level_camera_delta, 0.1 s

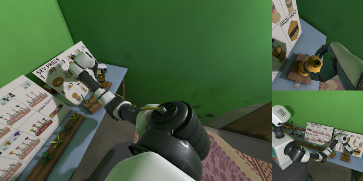R -231 498 567, -1 100 -1, 36 1 93, 52, tips 15 11 124, 23 78 125, 6 78 125, -10 41 57, -22 42 51. Base. Head -56 47. Camera 624, 5 75 66, 100 -7 0

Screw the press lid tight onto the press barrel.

R500501499500553499485t503521497i499491499m500491498r499501499l500500500 B500500500
